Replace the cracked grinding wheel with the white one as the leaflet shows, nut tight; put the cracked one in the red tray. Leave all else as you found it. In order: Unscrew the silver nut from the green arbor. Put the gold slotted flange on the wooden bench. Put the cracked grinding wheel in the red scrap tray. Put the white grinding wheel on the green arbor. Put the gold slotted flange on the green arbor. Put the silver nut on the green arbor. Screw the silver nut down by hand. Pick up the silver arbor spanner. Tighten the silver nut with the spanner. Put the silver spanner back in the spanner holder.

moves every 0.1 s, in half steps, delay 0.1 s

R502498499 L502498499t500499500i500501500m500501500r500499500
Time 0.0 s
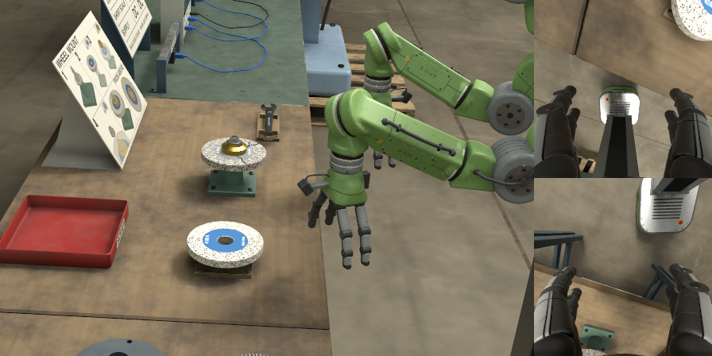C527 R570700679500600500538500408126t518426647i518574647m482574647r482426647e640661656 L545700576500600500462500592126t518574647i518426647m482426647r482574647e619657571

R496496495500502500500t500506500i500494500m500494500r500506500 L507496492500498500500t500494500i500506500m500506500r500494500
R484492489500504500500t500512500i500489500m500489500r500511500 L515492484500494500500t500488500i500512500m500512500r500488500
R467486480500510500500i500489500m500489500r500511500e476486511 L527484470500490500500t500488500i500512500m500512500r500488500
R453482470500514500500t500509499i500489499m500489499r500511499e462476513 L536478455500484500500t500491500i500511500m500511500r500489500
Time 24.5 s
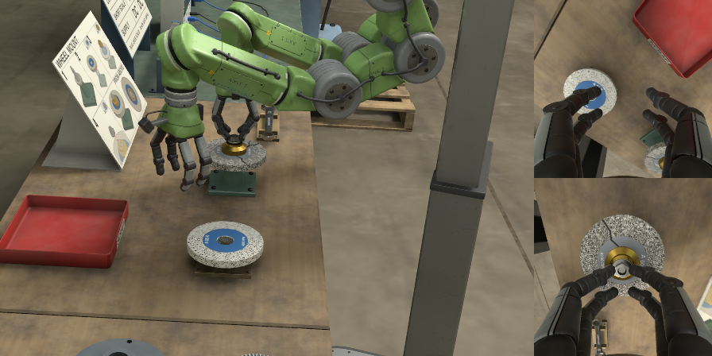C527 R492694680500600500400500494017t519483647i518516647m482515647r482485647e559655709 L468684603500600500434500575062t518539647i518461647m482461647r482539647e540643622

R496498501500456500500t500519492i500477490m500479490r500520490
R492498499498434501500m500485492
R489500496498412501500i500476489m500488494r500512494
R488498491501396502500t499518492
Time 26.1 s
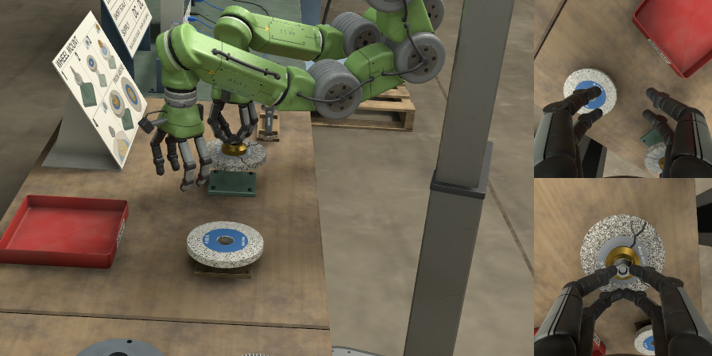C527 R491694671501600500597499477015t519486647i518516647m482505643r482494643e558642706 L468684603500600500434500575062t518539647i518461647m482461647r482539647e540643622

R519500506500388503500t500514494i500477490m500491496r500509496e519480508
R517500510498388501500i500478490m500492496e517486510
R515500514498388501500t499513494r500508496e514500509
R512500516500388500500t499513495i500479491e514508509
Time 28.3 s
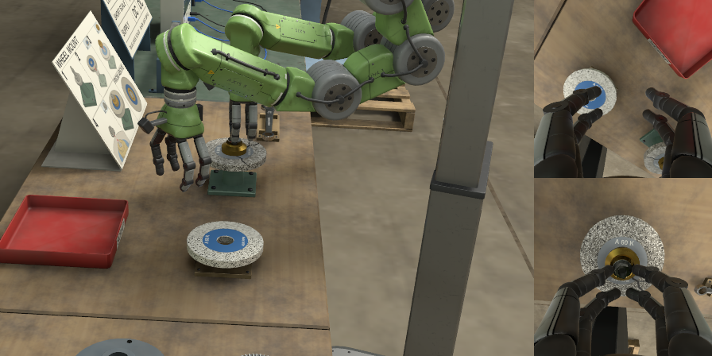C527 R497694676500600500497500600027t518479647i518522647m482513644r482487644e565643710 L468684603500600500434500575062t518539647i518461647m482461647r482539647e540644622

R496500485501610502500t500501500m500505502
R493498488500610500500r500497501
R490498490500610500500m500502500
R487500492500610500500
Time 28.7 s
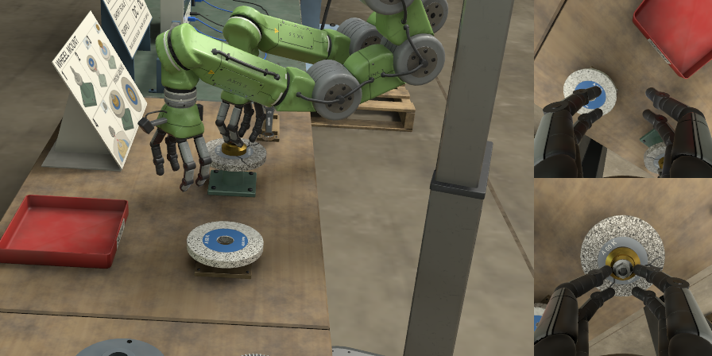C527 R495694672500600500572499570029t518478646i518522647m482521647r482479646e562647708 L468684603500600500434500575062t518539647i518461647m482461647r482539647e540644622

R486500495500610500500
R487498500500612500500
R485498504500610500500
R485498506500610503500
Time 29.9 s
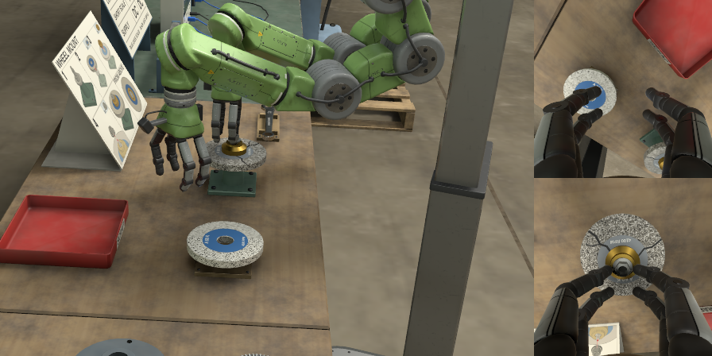C527 R488694676500600500481500402028t518478647i518522647m482522646r482478647e555655707 L468684603500600500434500575062t518539647i518461647m482461647r482539647e540643622

R514500515500612500500e513498508
R514500512500610500500e513498508
R517500510500610500500e514500505
R519498506500610500500e514506505
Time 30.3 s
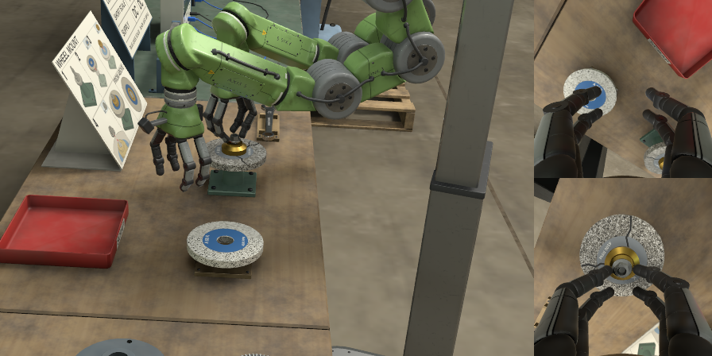C527 R490694679500600500414500449028t518478647i518522647m482522646r482478647e558655708 L468684603500600500434500575062t518539647i518461647m482461647r482539647e540643622

R520500503500602500500
R511498502500564500500
hold
R503500500500504500500
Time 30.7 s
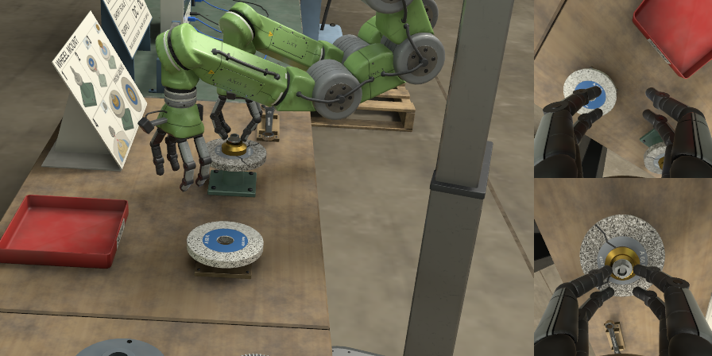C527 R493694680500600500401500515028t518478647i518522647m482522646r482478647e560657709 L468684603500600500434500575062t518539647i518461647m482461647r482539647e540644622

R503500500
hold
Rt500503500i500496500m500498500r500503500
Rt500505500i500494500m500495500r500505500
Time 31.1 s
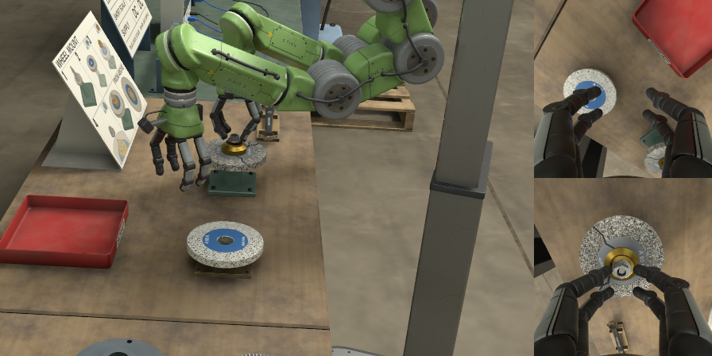C527 R493694680500600500401500517028t518478647i518522647m482522646r482478647e560657709 L468684603500600500434500575062t518539647i518461647m482461647r482539647e540644622

R502498503500498500500r500505500
Rt500505500i500494500m500495500r500505500
R501500502t501500500i500495500m500495500r500505500
R501500502500498500500t500499500m500495500
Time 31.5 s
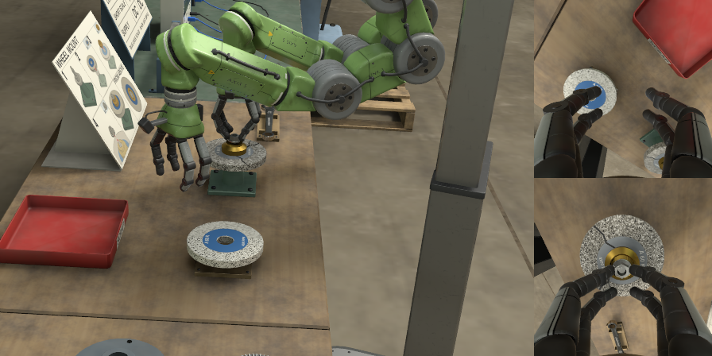C527 R493694680500600500401500516018t518482647i518516647m482517646r482484647e560657709 L468684603500600500434500575062t518539647i518461647m482461647r482539647e540644622

R501500502500496500500t500505498i500494497m500496498r500505498
R501500502500488500500t500508497i500491496m500494497r500507497
R500500500500476500500t500509497i500490496m500494497r500507497
R496500501500456500500i500490496m500494498r500506497
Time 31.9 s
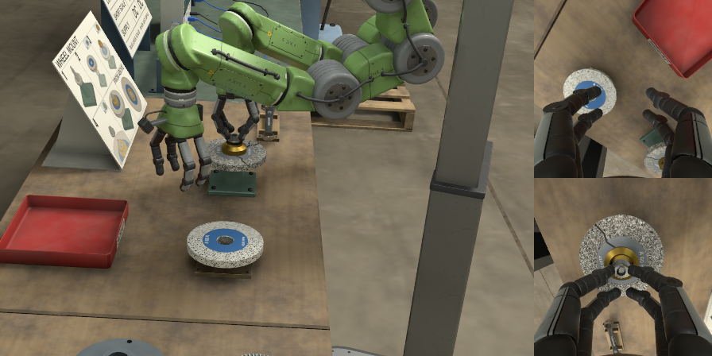C527 R492694680500600500400500509015t519483646i518514646m482511644r482490645e560657709 L468684603500600500434500575062t518539647i518461647m482461647r482539647e540644622

R493500500500434500500t500509497i500489496m500495498r500505498
R489500498500410500500t500510497i500487495m500495498r500505498
R488500494500392500500
R488500491500384500500t500512496i500485494m500494498r500506498
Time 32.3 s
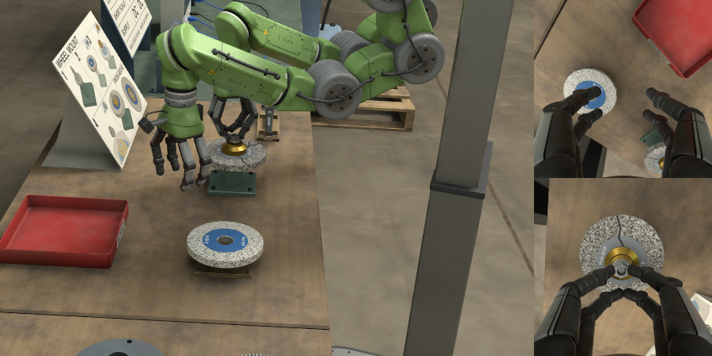C527 R490694679500600500411500454015t519483646i518514646m482507643r482494643e558654709 L468684603500600500434500575062t518539647i518461647m482461647r482539647e540644622

R490500490500384500500i500483493m500493497r500507497
R493500488500384503500t499513494i500482492m500492496r500508496
R496500485500382503500t499514494i500480491m500491495r500509495e499476496
R499500486500382500500t499515494i500479491m500490495r500510495
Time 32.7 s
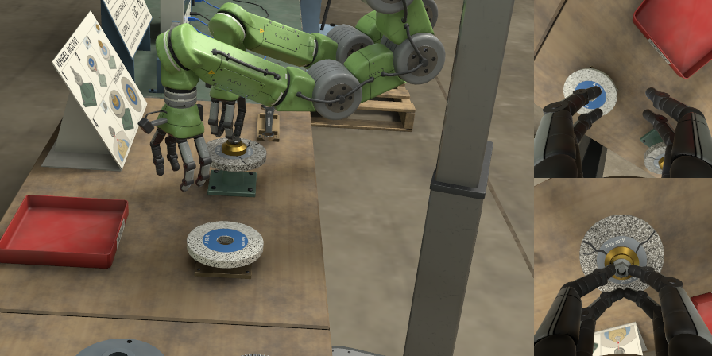C527 R488694676500600499479500402014t519484646i518514646m482507643r482495643e556650707 L468684603500600500434500575062t518539647i518461647m482461647r482539647e540644622

R504500485500382500500i500478490m500489495r500511494
R508498487500382503500t500516493i500477490m500488494r500512494
R512498489500382503500
R513500490501384502500
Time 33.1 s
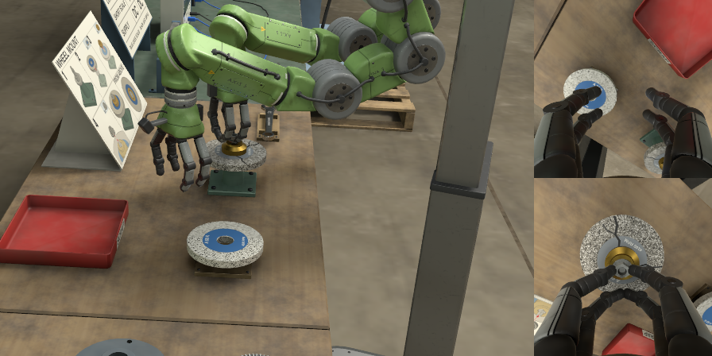C527 R489694673501600499564499423014t519485646i518515647m482506643r482495643e556646706 L468684603500600500434500575062t518539647i518461647m482461647r482539647e540643622

R515500494501384502500
R518500497498382501500
R518500501498382501500
R516500505498382501500e519480508
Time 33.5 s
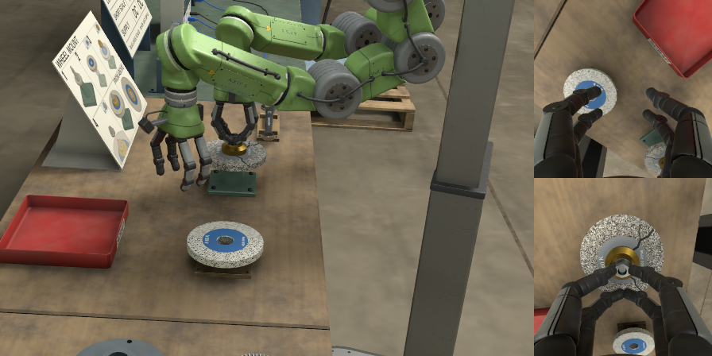C527 R493694671501600500600499501014t519485646i518515647m482506643r482495643e559642706 L468684603500600500434500575062t518539647i518461647m482461647r482539647e540643622

R516500508501382502500e519478508
R514500512500382503500e517494510
R512500516498382501500e516506511
R508500517498382501500e513508510
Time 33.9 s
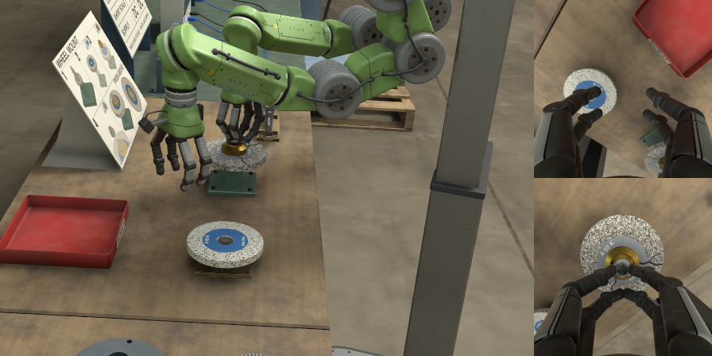C527 R496694673501600500562499578014t519485646i518515647m482506643r482495643e563639708 L468684603500600500434500575062t518539647i518461647m482461647r482539647e540643622

R506500518498382501500e509506508
R502500519500382500500i501476489e506506508
R498500517500390500500e502502506
R498500511498432501500
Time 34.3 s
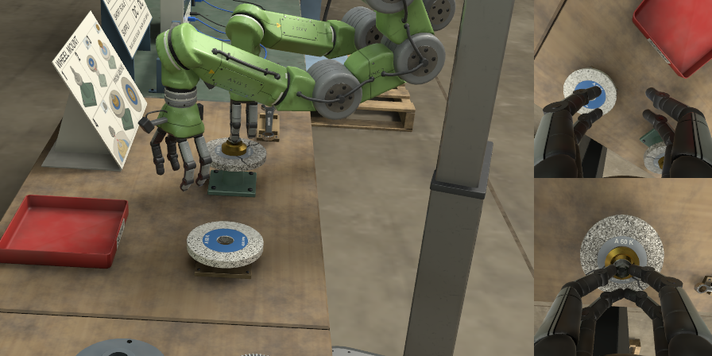C527 R497694677500600501479499598014t519485646i518515647m482506643r482495643e565640710 L468684603500600500434500575062t518539647i518461647m482461647r482539647e540644622

Ri501477489
Ri501477489
R500500500499500498500i501477489
Rt499515493i501477489
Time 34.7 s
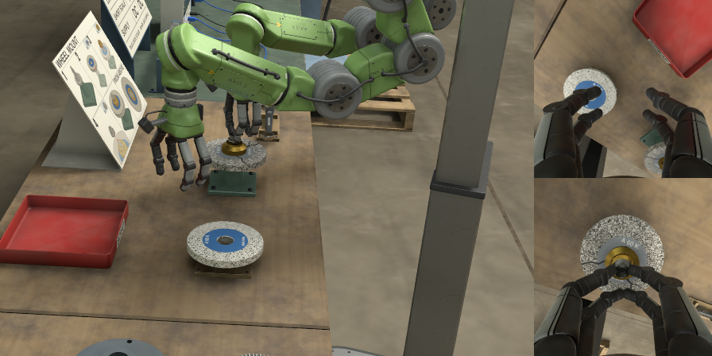C527 R496694678500600500460499591014t519485646i518515646m482506643r482495643e566640711 L468684603500600500434500575062t518539647i518461647m482461647r482539647e540644622

Ri502477489
R503500500500500500500i502477489 L501496502
Ri502477489
Ri502477489 L503498500
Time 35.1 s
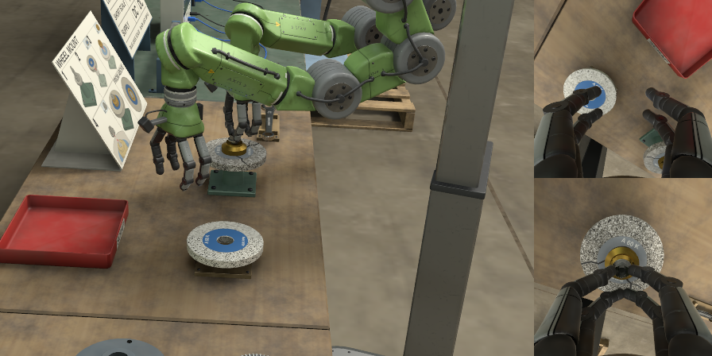C527 R496694678500600501459499591014t518484646i518514646m482506643r482495643e565640710 L468684603500600500434500575062t518539647i518461647m482461647r482539647e540643622

Ri502477489
R503498500500500500500i502477489 L503496500
Ri502477489
Ri502477489
Rm500489494r500511494
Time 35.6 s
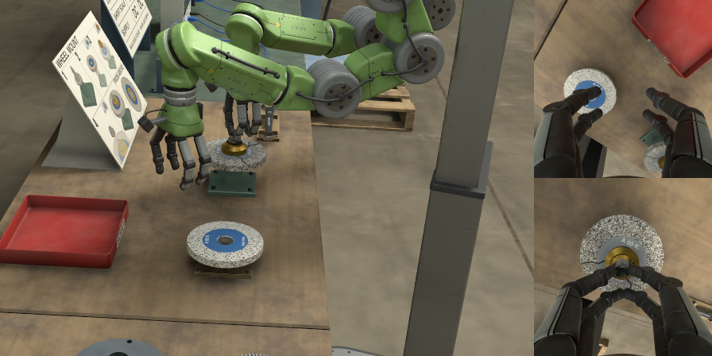C527 R496694678500600501459499591014t518485646i518514646m482506643r482495643e565640710 L468684603500600500434500575062t518539647i518461647m482461647r482539647e540643622

Rt500515494i500478490r500510494
Rt500507498i500489496m500496498r500504498
R503498500498502501500t500499500i500500501m500502500r500498500
R503498500498504501500i500501500m500503500r500497500
R503500500500506500500t500498500i500502500m500504500r500497500
R502500499500518500500t500498499i500502499r500497500
R504500495500538500500t500497499i500503499m500504500r500496500
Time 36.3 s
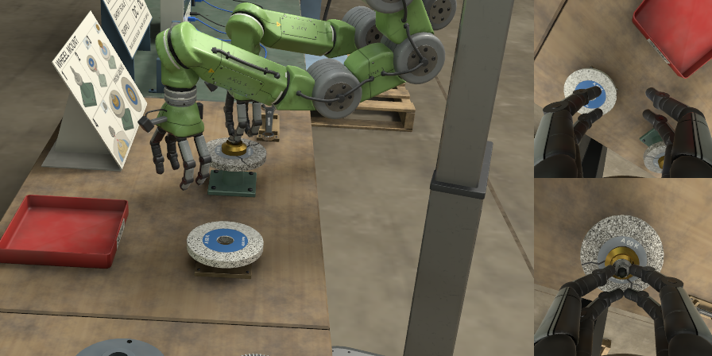C527 R496694677500600501462499592018t518482647i518516647m482509643r482492643e565640710 L468684603500600500434500575062t518539647i518461647m482461647r482539647e540643622

R506500491500566500500t500495500i500505500m500509502r500490502
R503498488500592500500t500497500m500510503r500489503
R499498486500608500500m500509503r500490503
R496500485498612501500r500494502
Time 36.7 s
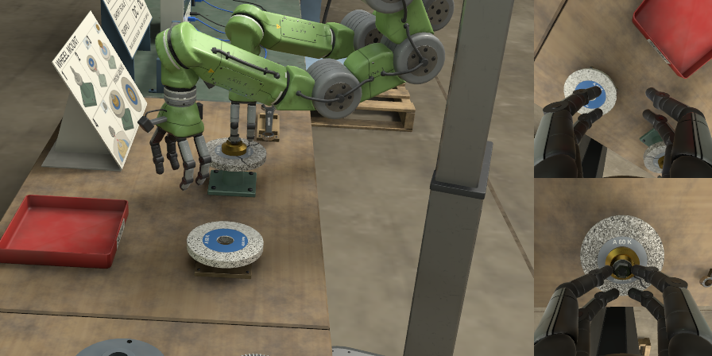C527 R497694675500600501508499600026t518478646i518520646m482517644r482484644e565642709 L468684603500600500434500575062t518539647i518461647m482461647r482539647e540643622

R494498485498612501500i500501500m500503501
R492498489500612500500t500500501m500501501
R488498491500612500500
R486498495500612500500
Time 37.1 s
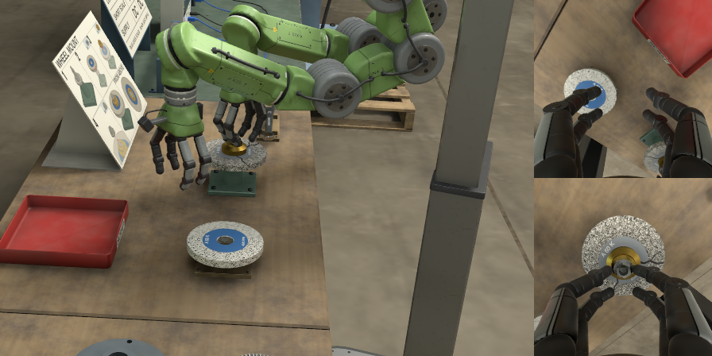C527 R495694672500600500581500559028t518478646i518522647m482522646r482479646e561646707 L468684603500600500434500575062t518539647i518461647m482461647r482539647e540643622

R486498498500612500500
R485500504500612500500
R486500505500612500500
R487498510500612500500
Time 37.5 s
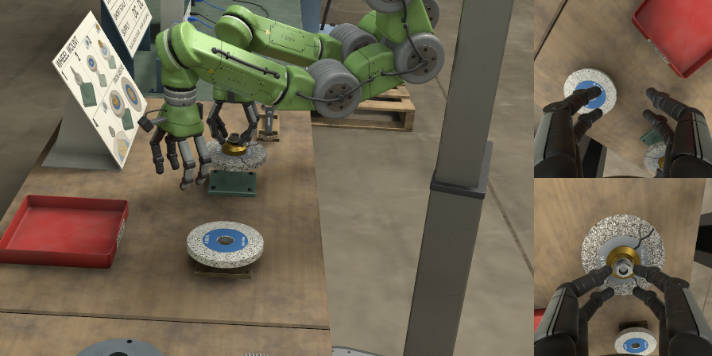C527 R491694671501600500597499478028t518478647i518522647m482522647r482479646e557650706 L468684603500600500434500575062t518539647i518461647m482461647r482539647e540643622

R490498513500612500500
R491498514500612500500
R495498516501612502500
R499500518500612500500
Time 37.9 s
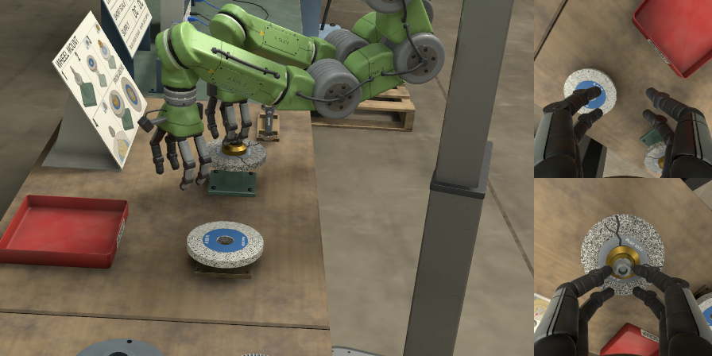C527 R488694673500600499547499412028t518478647i518522647m482522647r482479646e555653706 L468684603500600500434500575062t518539647i518461647m482461647r482539647e540643622

R502500519500610500500e502502506
R506500518500612500500e506494508
R510498517500612500500e508500507
R512498516500612500500e510500507
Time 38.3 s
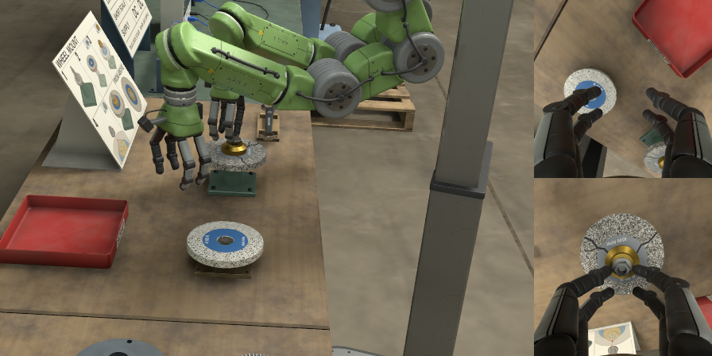C527 R488694677500600500465500406028t518478647i518522647m482522647r482479646e555654707 L468684603500600500434500575062t518539647i518461647m482461647r482539647e540643622

R515500514500612500500e513498508
R517498510500612500500e514502505
R519498506500612500500e514502505
R520500503500612500500e512506503
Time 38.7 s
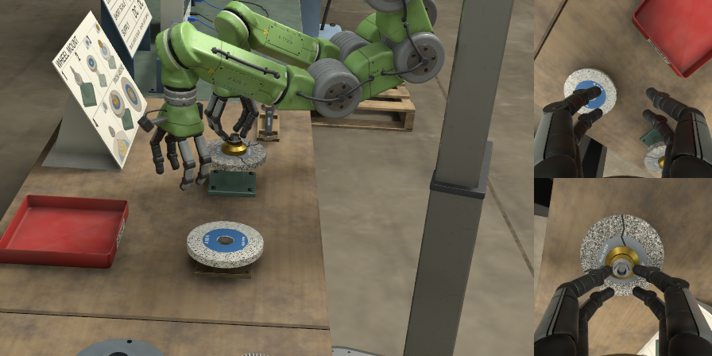C527 R491694680500600500406500465028t518478647i518522647m482522647r482479646e558655709 L468684603500600500434500575062t518539647i518461647m482461647r482539647e540643622

R516500501500582500500
R508500501500536500500
hold
hold
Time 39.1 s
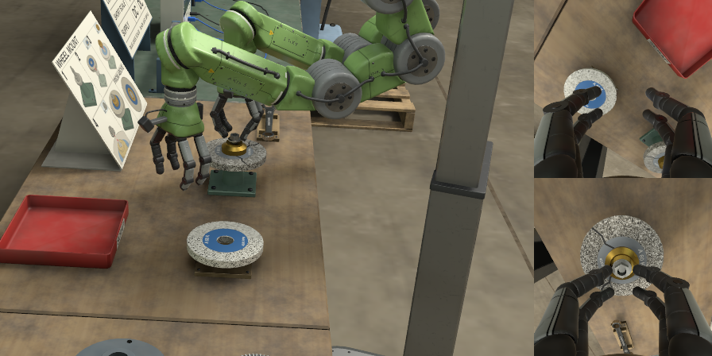C527 R493694680499600500403499523028t518478647i518522647m482522647r482479646e560656709 L468684603500600500434500575062t518539647i518461647m482461647r482539647e540643622

hold
hold
R503498500500500500500
R503500500
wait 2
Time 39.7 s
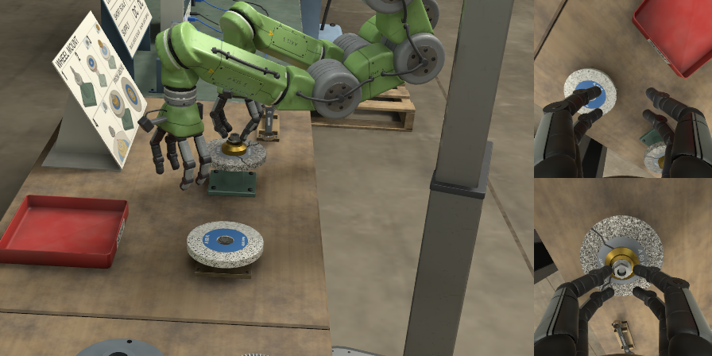C527 R493694680500600500403500523028t518478647i518522647m482522647r482479646e560656709 L468684603500600500434500575062t518539647i518461647m482461647r482539647e540643622

Rt500502500i500499500
Rt500506500i500495500m500495500r500505501
Rr500509501
R504498502500498500500t500506500i500495500m500495500r500504500
Rt500500499i500495500m500495500r500506500
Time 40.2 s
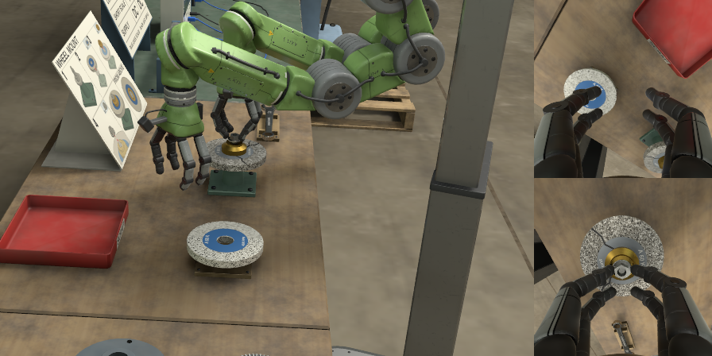C527 R493694680500600500403500523020t518482647i518518647m482518647r482484647e560656709 L468684603500600500434500575062t518539647i518461647m482461647r482539647e540643622

R501500502500498500500t500502499i500498500m500498500r500502499
R500500503500496500500t500507497i500493497m500494497r500508497
R500500503500488500500t500513495i500485493m500486493r500516493
R500500503500478500500t500518493i500478490m500479490r500522490
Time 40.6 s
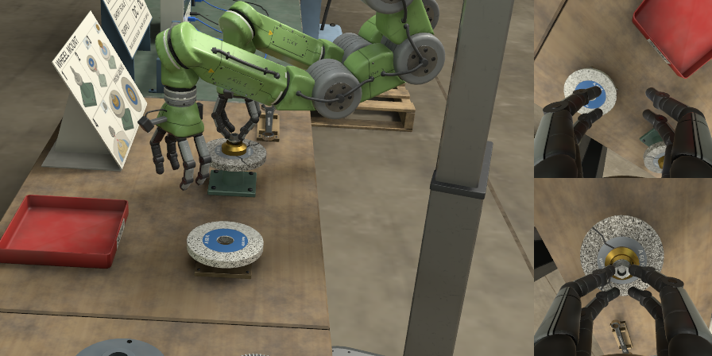C527 R493694680500600500402500519016t518483647i518515646m482513645r482489645e560656709 L468684603500600500434500575062t518539647i518461647m482461647r482539647e540643622

R497500502500456500500m500484493r500517492
R493500500500434500500t500517493
R490500500500416500500i500478490
R488500497500402500500
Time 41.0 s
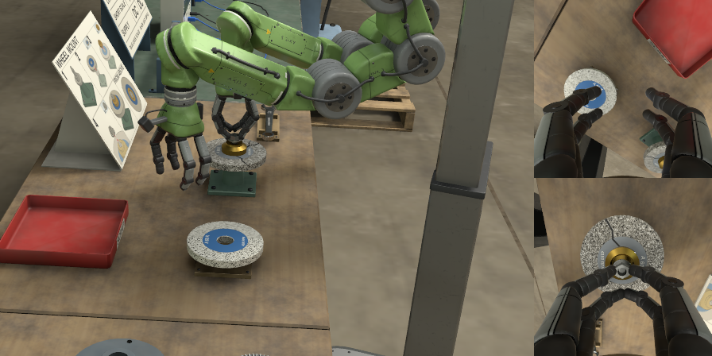C527 R491694680500600500402500480015t519485646i518515646m482507643r482496643e559654709 L468684603500600500434500575062t518539647i518461647m482461647r482539647e540643622

R488500494500394500500
R488500491500392500500
R492500489500394500500
R493500488500394500500
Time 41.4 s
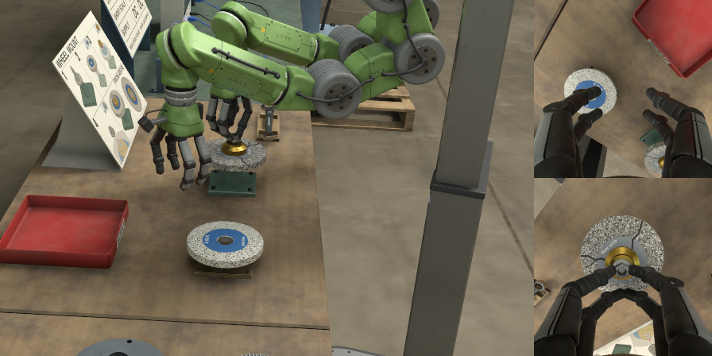C527 R489694678500600500446500416015t519485646i518515646m482507643r482496643e557651708 L468684603500600500434500575062t518539647i518461647m482461647r482539647e540643622

R498500487500394500500
R500498487501394502500e501476494
R504498485500394503500
R508498487498394501500
